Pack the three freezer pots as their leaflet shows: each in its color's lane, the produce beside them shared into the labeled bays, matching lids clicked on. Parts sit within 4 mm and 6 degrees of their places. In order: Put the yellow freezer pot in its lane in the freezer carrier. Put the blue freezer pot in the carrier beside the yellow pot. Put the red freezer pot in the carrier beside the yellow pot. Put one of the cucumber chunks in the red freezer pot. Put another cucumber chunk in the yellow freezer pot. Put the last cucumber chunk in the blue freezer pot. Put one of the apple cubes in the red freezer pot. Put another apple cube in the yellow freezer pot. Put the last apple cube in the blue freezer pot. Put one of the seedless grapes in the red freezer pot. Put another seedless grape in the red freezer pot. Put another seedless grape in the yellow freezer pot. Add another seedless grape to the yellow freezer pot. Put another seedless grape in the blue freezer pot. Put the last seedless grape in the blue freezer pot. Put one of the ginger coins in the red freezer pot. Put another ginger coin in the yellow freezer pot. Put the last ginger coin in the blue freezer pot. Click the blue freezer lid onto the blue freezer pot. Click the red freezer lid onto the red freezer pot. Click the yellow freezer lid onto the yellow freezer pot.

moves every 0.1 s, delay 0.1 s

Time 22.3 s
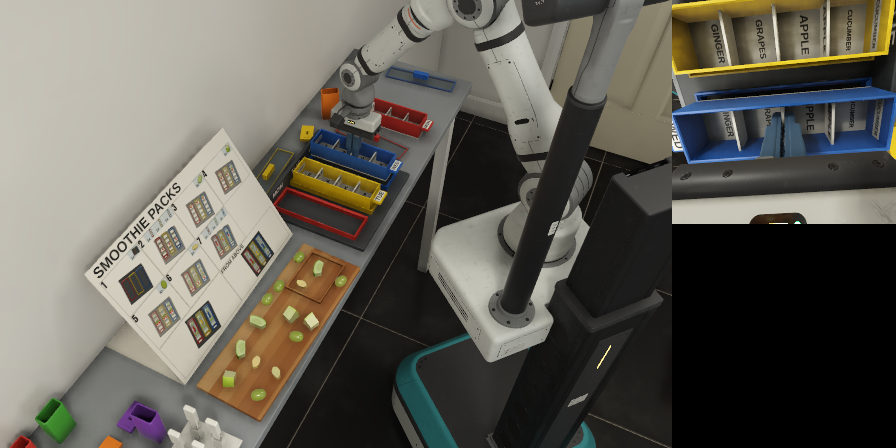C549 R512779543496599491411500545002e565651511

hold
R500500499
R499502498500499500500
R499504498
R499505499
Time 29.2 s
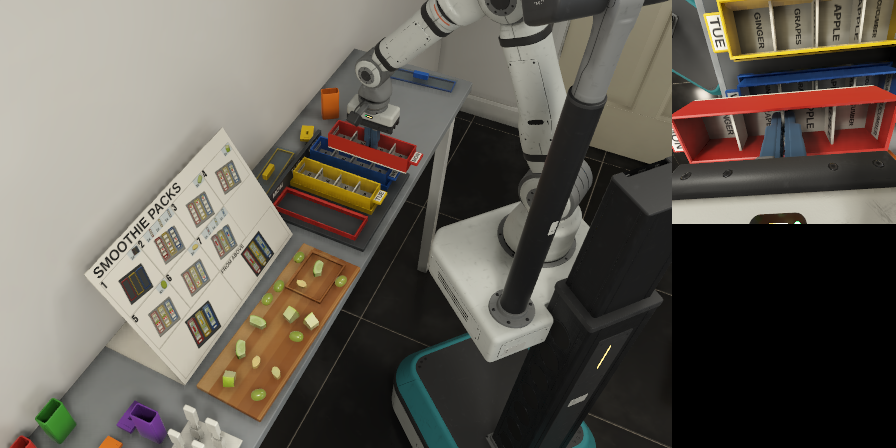C549 R522769537500600501410500545002e575643500

R466500454
R463500457
R460500459
R460503462
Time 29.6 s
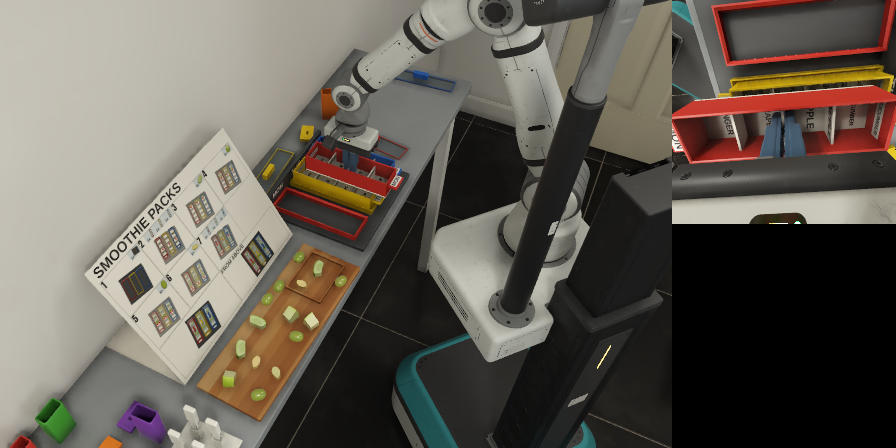C549 R508769519500600501410500545002e569644493

R463506466
R473512477
R485517488
R494520496
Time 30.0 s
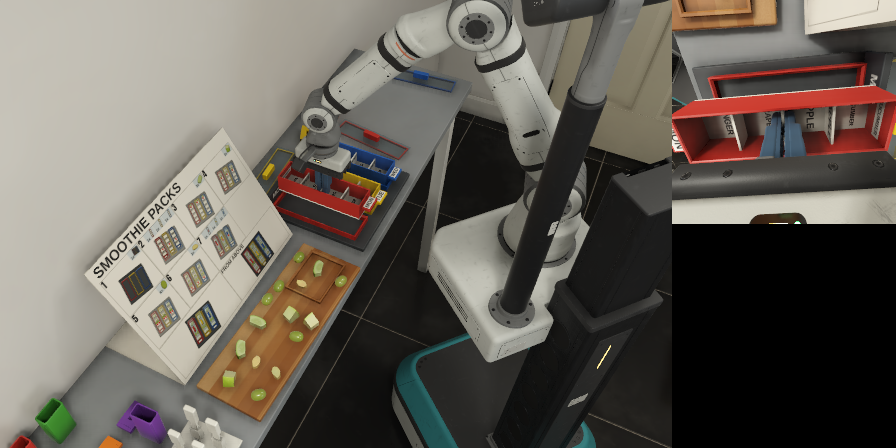C549 R494772505501600501410500545002e559648489

R498519499
R500512500
hold
hold
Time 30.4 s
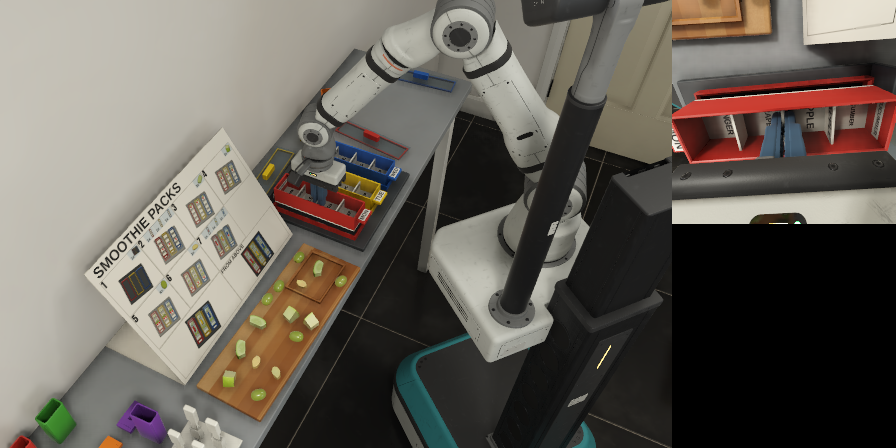C549 R493779504500600500410500544002e554651489

R500500500
hold
R499502500
R499504501
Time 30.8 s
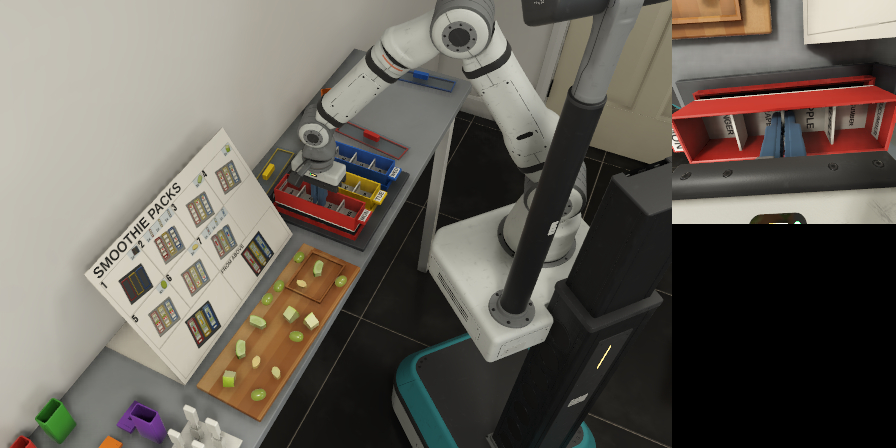C549 R493779504500600500410500545002e554651489

R499505501
R500506501
R500505500
R500506499
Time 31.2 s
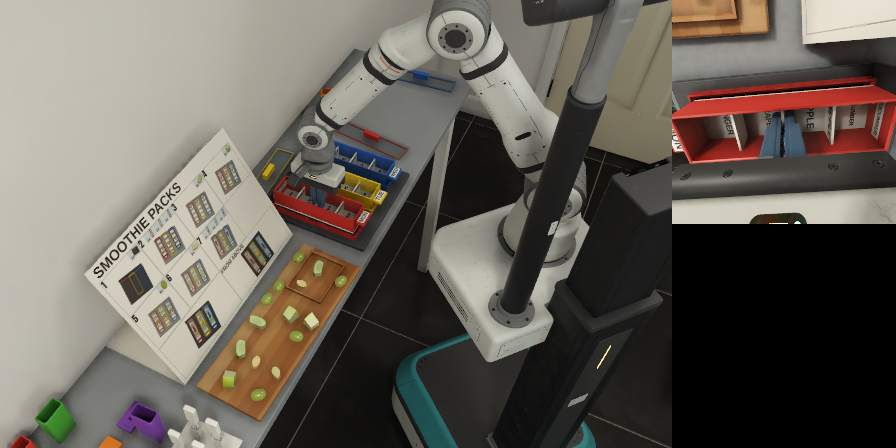C549 R492781504500600500410500545002e553652490

R500505500
R500507500
R500505500
R500503500500500500512
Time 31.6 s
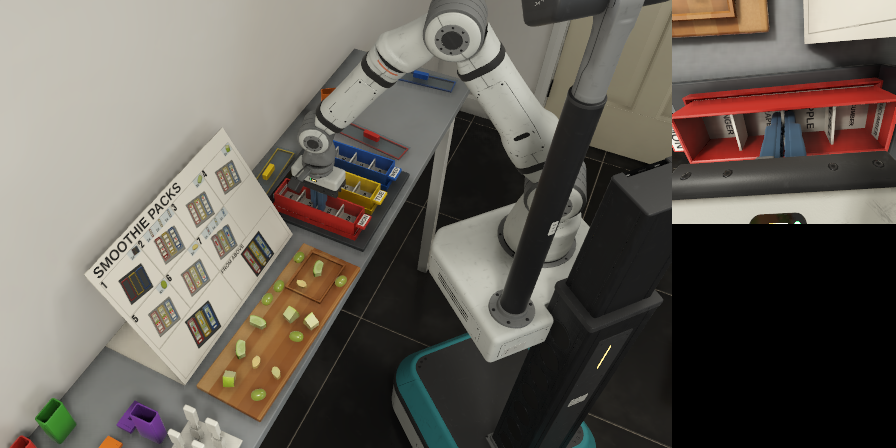C549 R493784504500600500410500544002e551654490

hold
hold
R500500500
hold
